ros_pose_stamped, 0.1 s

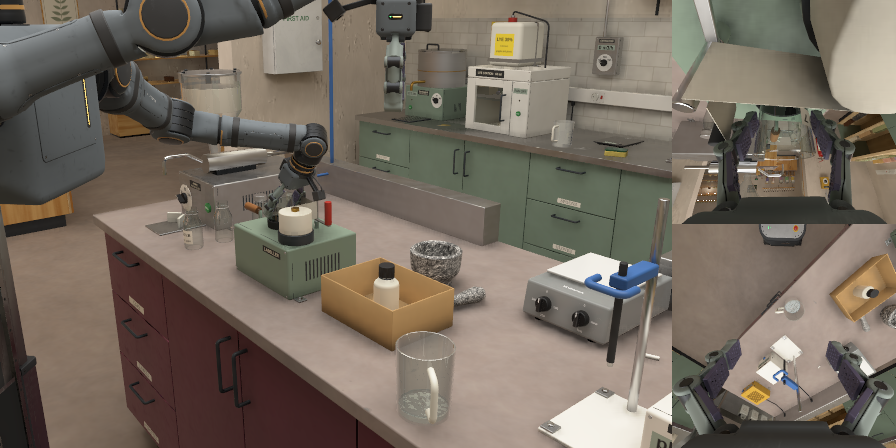R 615 26 1427, 0 0 -100, 0 100 0, 106. L 300 660 1077, -45 31 -84, -57 -82 0, 70. Camera 652 -888 1550, -13 94 -31, 99 13 -1
right_pose: {position: {x: 0.6151, y: 0.0265, z: 1.4269}, orientation: {x: 0.000, y: -1.000, z: 0.001, w: 0.002}}
right_gripper: {position: 0.1059}
left_pose: {position: {x: 0.3003, y: 0.6603, z: 1.0766}, orientation: {x: -0.914, y: 0.289, z: 0.272, w: 0.084}}
left_gripper: {position: 0.0701}

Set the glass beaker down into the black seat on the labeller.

right_pose: {position: {x: 0.6150, y: 0.0266, z: 1.4267}, orientation: {x: 0.000, y: -1.000, z: 0.001, w: 0.002}}
left_pose: {position: {x: 0.3004, y: 0.6602, z: 1.0766}, orientation: {x: -0.914, y: 0.289, z: 0.272, w: 0.085}}
left_gripper: {position: 0.0716}
